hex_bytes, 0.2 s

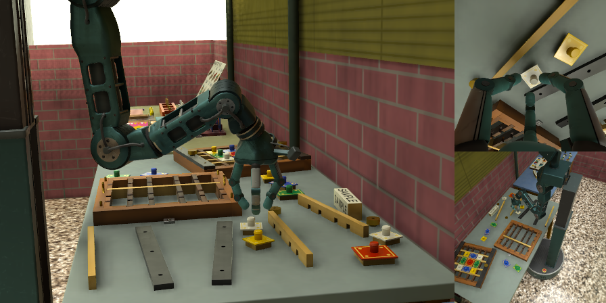R 52 375 1353, -2 100 0, -89 -2 -45, 36, tips 0 -27 152, 23 13 153, -23 13 152. Base. Camera 438, -1 19 98, 100 3 0

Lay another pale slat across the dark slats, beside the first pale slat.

A0179E80F8097DE9A2C08800800800800800800800800800800800800
